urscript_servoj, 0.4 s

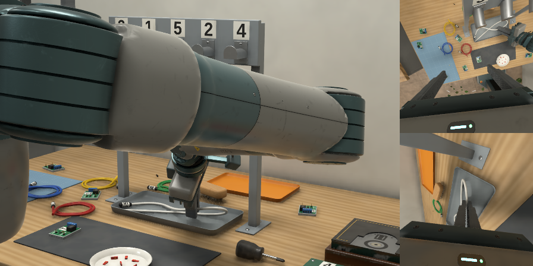R joints 76 11 -99 89 -136 53 -17, 700 132 32, 49 38 -78, -77 -24 -60, 5. L joints -25 136 29 98 130 -82 27, 545 399 404, 0 0 -100, 0 -100 0, 128. Torso joints 701. Camera -259 -672 487, 75 62 -22, 63 -77 0
servoj([1.3320, 0.1840, -1.7258, 1.5496, -2.3724, 0.9262, -0.2912]) # right
rq_move(245) # right
servoj([-0.4305, 2.3693, 0.5133, 1.7145, 2.2695, -1.4231, 0.4698]) # left
rq_move(0) # left
set_torso([0.701])

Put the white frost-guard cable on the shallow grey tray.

servoj([1.3323, 0.1827, -1.7260, 1.5489, -2.3708, 0.9273, -0.2917]) # right
rq_move(213) # right
